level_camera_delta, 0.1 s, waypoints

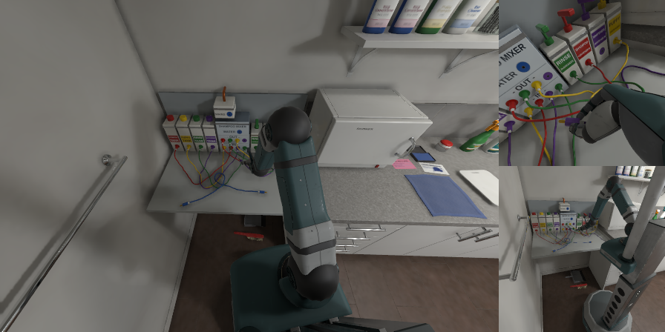R -30 702 628, -73 53 43, 67 46 59, 4, tips 18 34 124, 16 59 124, 7 46 62. Base. Head -10 49. Camera 1660, 0 76 65, 100 0 0

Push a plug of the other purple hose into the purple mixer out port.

R500486553467552537496t502528489i505474488m500500500 B500500500 E499500
